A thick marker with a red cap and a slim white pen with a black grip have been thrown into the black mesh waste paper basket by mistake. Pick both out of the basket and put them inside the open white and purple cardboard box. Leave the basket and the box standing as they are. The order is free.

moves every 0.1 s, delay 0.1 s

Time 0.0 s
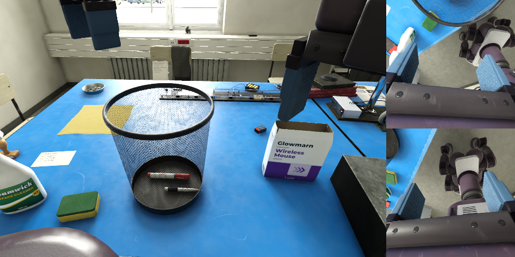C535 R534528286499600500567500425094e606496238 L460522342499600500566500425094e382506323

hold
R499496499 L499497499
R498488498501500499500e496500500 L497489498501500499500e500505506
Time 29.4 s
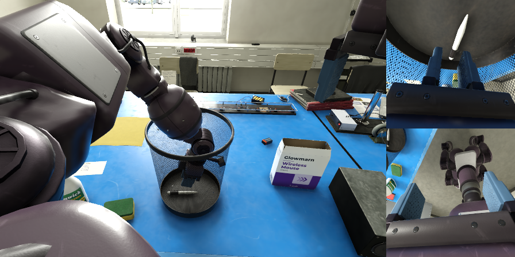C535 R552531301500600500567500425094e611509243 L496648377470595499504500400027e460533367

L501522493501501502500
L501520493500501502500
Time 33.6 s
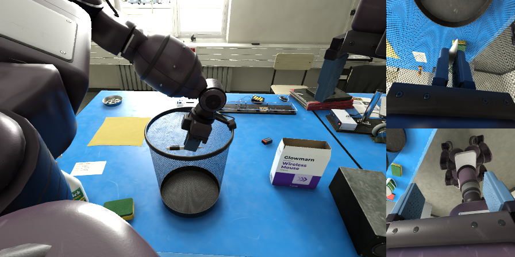C535 R552530301500600500567500425094e612509243 L499599374468595500503501400010e442508362

L511454503499500499500
L519462504499501498500e504488497
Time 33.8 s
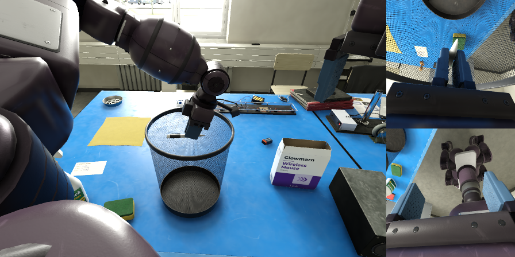C535 R552531301500600500567500425094e611509243 L501589374469595499503500400010e440505360

L530473505500501497500e516490501
L540482505500502495500e524495504
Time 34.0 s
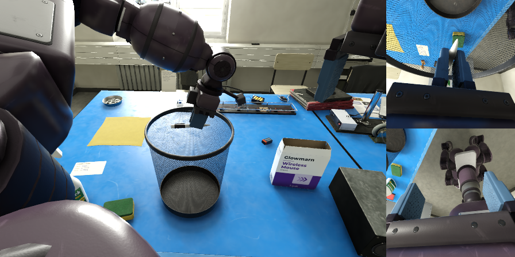C535 R552530301500600500567500425094e611509243 L507583376471596499502500400010e443503360

L548491506499502493500e532498506
L553496507499502492500e538499505
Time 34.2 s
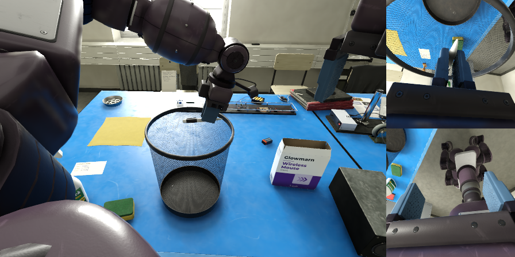C535 R552531301500600500567500425094e611509243 L517580377475597499500499400010e450503361

L555498507500502492500
L555499507500503492500
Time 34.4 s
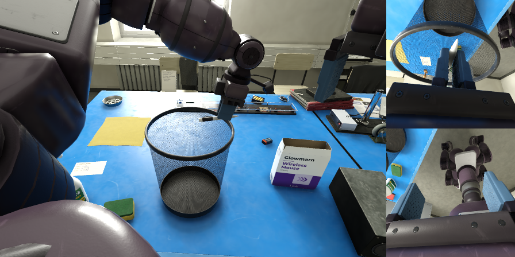C535 R552531301500600500567500425094e611509243 L529580378481598499499499400010e459503362

L554501507500503492500
L553503507500502492500
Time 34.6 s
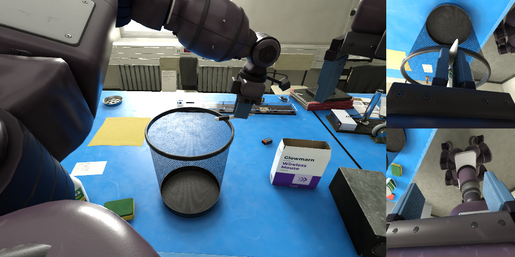C535 R552531301500600500567500425094e611509243 L541580379486599499496498400010e467505363

L551507506500502491500
L550511506500503491500e537514499
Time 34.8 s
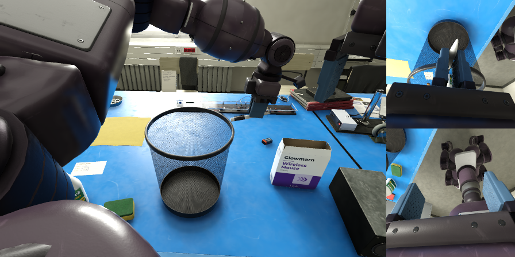C535 R552531301500600500567500425094e611509243 L555582381494600498494498400010e475508363

L547515506500503491500e535513497
L546517506500503491500
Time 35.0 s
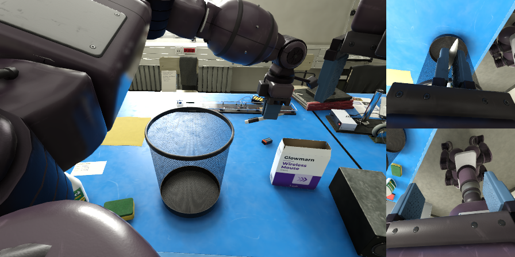C535 R552530301500600500567500425094e611509243 L563584381498600498492498400010e483511362

L545518506500503491500
L545518506500502491500
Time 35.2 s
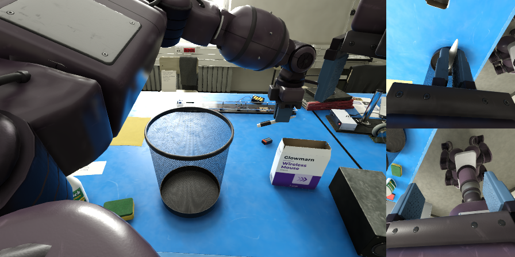C535 R552530301500600500567500425094e611509243 L572588383505600497490498401010e490515361

L545518506501502491500
L545518506501503491500
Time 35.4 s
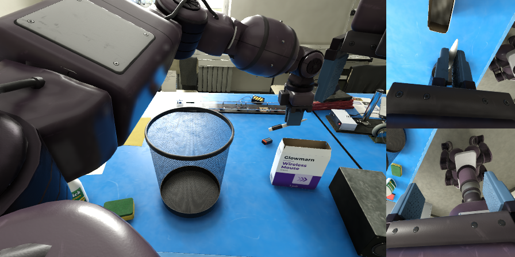C535 R552530301500600500567500425094e611509243 L582591384511599497488498401010e497521360

L545518506500503491500
L542517506500502491500
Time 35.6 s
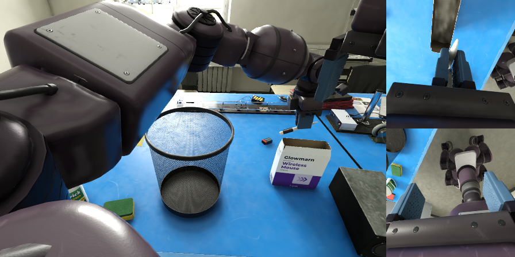C535 R552530301500600500567500425094e611509243 L592595385517598496486499401010e505528357

L526512504
hold
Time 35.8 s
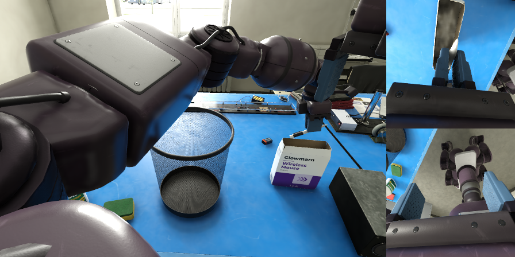C535 R552531301500600500567500425094e611509243 L599598385522598496485499401010e511532354

hold
hold
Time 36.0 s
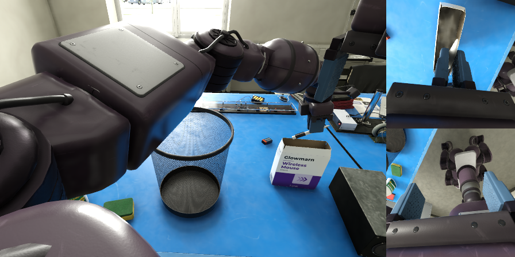C535 R552530301500600500567500425094e611509243 L599597386522597496485500401010e511532354

L501513501e504505498
L501525501500501500500e506513496
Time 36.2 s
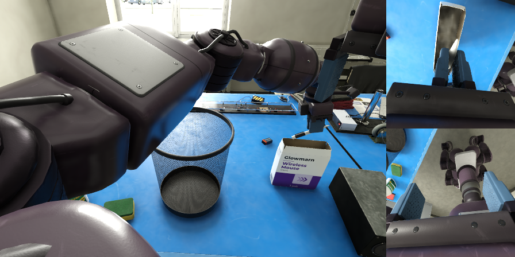C535 R552530301500600500567500425094e611509243 L599599386522597496485500401010e512533354

L500531501e506518496
L500528501
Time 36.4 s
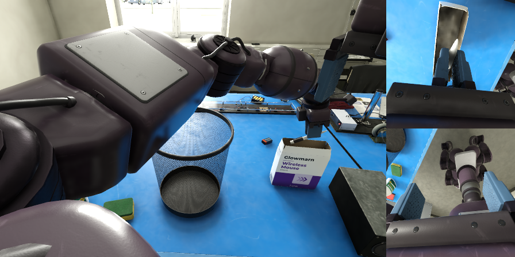C535 R552530301500600500567500425094e611509243 L599606386522597496484500401010e513537352

L500528501
L500528501
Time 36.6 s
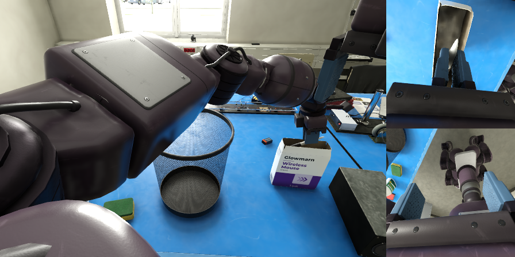C535 R552530301500600500567500425094e611509243 L599612386522597496484500401010e514541351

L500527501
L500525501
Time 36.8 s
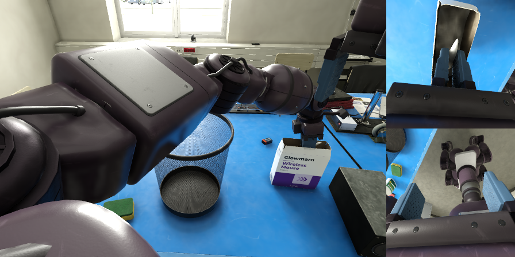C535 R552530301500600500567500425094e611509243 L599618386522597496484499401010e516546350

L500522501
L500519500501501500510
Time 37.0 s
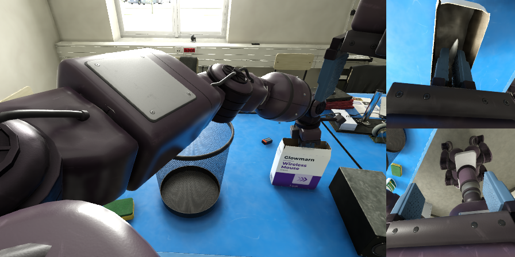C535 R552530301500600500567500425094e611509243 L599623386522597496484500401010e517550348

L500511501501501500504
hold
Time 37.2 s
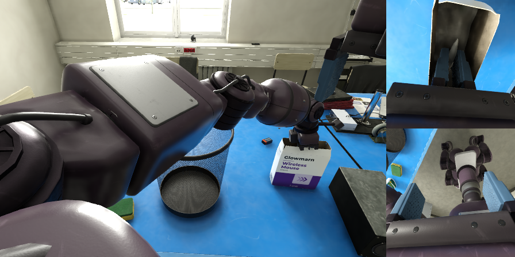C535 R552530301500600500567500425094e611509243 L599626386522597496483500401016e518552347

hold
hold
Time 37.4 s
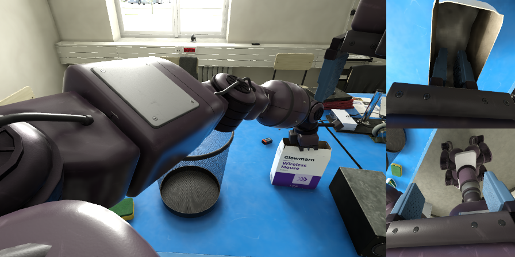C535 R552530301500600500567500425094e611509243 L599625387522597496483500401014e518552347

hold
hold
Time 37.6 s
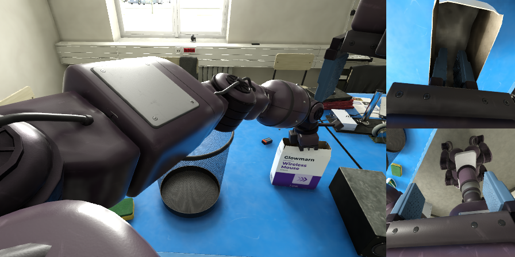C535 R552530301500600500567500425094e611509243 L599625387522597497483500401014e518552347

hold
hold
